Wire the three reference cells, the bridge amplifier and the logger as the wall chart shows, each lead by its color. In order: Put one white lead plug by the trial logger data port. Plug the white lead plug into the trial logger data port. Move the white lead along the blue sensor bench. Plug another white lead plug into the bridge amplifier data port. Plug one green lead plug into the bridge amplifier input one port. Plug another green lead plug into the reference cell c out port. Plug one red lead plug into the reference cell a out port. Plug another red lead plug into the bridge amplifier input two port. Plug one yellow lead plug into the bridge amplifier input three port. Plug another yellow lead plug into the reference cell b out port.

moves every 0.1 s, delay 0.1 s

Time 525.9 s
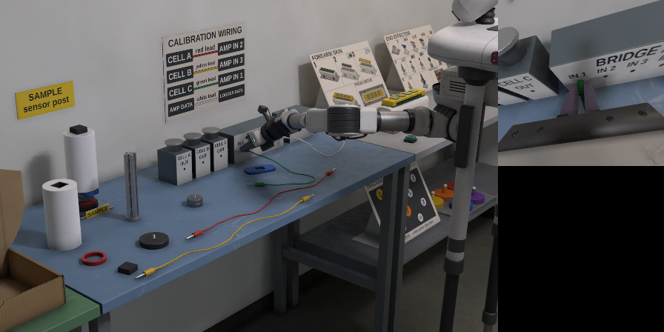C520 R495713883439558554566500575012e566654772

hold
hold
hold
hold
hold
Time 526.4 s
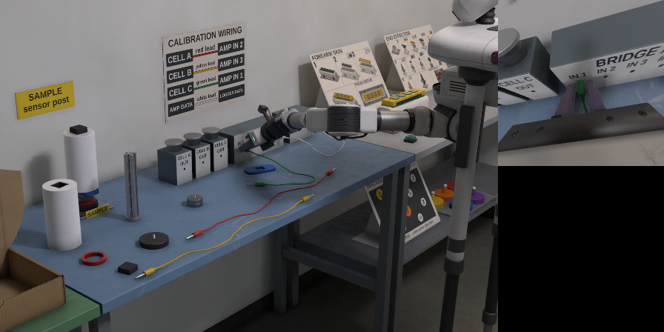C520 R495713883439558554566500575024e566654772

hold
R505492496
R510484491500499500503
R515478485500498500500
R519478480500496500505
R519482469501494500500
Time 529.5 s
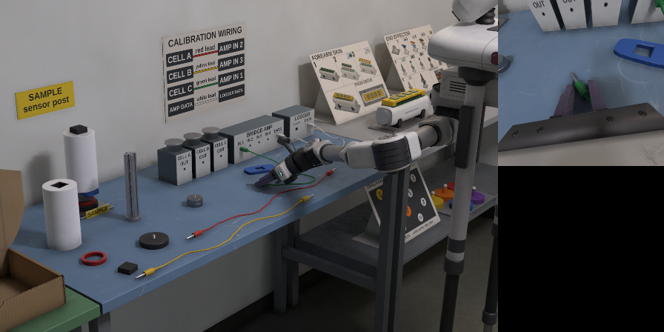C520 R508723828425557533541500591020e593665732

hold
hold
hold
R500490501500503500500
R499479504500506500500
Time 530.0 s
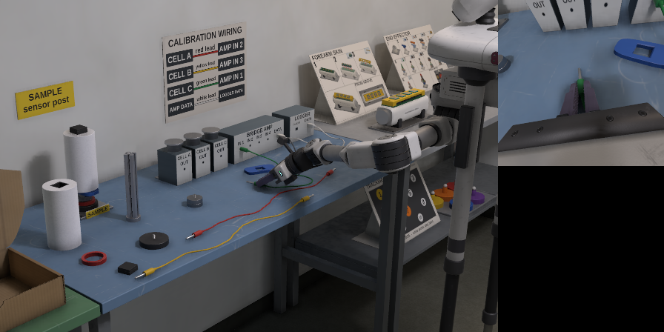C520 R507723828425557533541500591013e593665732

R494471511500509500500
R489469521500512500500
R481477532500513500500
R476488540500513500500
R475496540500511500500
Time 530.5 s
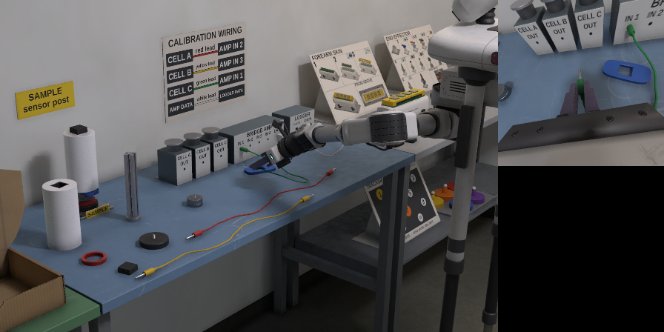C520 R504711835430557544554500584013e589648738

R476500534500508500500
R478503528500505500500e479499529
R480506523500503500500e482505524
R483507517e486506519
R488505511e491503514
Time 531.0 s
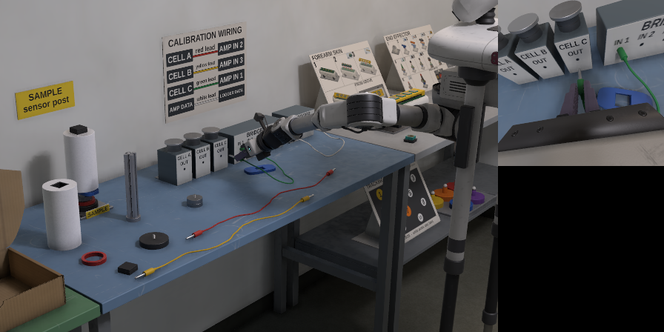C520 R490711854439557555567500574013e577643755

R494503505e496503506
Re499502501
hold
hold
hold
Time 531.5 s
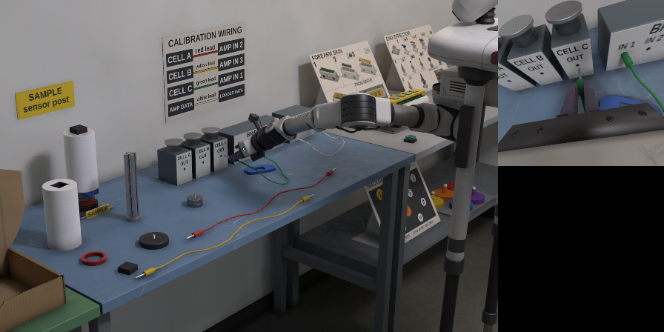C520 R487712858439557555567500574013e574644759

R498502500
R496503501
R495502502
R497500503
R497500503
R497500502
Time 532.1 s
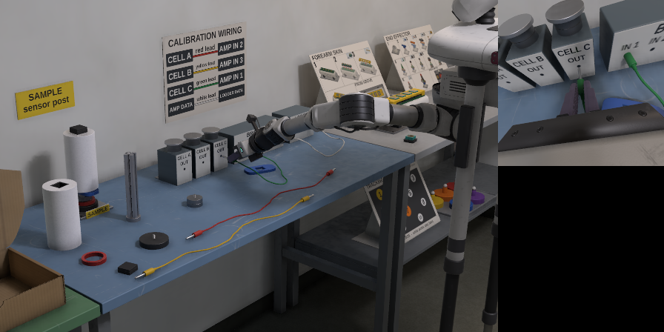C520 R485713858439557555567500574013e573644761

R497500503
R497500503
R496500503
R497500503
R498500502
